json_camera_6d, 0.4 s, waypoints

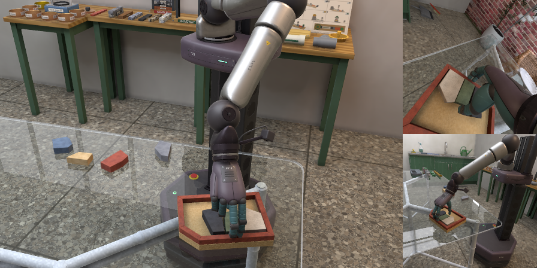R 73 195 864, -2 86 51, 10 51 -85, 75, tips 15 0 124, 24 91 125, 5 91 125, -10 42 57, -22 41 51. Base. Camera 659, 2 -86 -51
{"arm": {"position": [0.073, 0.195, 0.864], "rotation": [0.995, -0.036, 0.094, 0.099, 0.513, -0.853], "gripper": 0.075, "thumb": [0.015, 0.000, 0.124], "index": [0.024, 0.091, 0.125], "middle": [0.005, 0.091, 0.125], "ring": [-0.010, 0.042, 0.057], "little": [-0.022, 0.041, 0.051]}, "base": [0.000, 0.000, 0.000]}

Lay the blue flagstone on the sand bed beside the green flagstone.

{"arm": {"position": [0.054, 0.175, 0.868], "rotation": [0.995, -0.035, 0.094, 0.099, 0.514, -0.852], "gripper": 0.079, "thumb": [0.015, -0.001, 0.124], "index": [0.024, 0.094, 0.125], "middle": [0.007, 0.093, 0.125], "ring": [-0.010, 0.040, 0.064], "little": [-0.021, 0.039, 0.057]}, "base": [0.000, 0.000, 0.000]}
